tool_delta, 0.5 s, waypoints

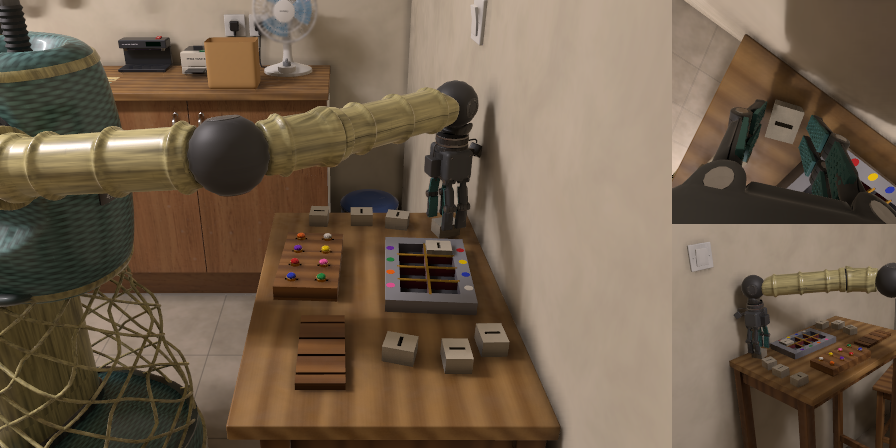R 225 528 1102, 1 100 0, 30 0 -95, 55. Camera 571, 0 45 89, 100 0 0

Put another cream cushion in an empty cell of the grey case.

R500500504500500500477
